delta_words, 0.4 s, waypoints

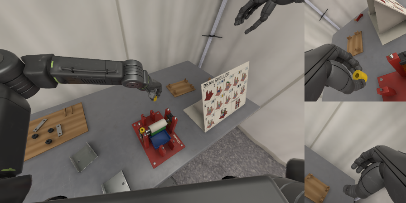R 314 109 432, -12 96 27, -41 -29 86, 35, tips 12 15 104, 18 63 105, 3 63 105, -11 64 102, -23 65 92. L 12 372 339, 0 100 1, -67 1 -74, 14, tips 13 -24 104, 20 -50 105, 6 -51 105, -9 -36 47, -18 -35 43. Base. Camera 1335, 0 77 64, 100 0 0

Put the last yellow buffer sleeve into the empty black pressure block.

R right 0 open 1t500500500i500500500m500500500r500501500l500500500 L right 80 down 15 near 58 cw 17 close 14t501485495i499505498m499509496r500501500l500500500 B500500500
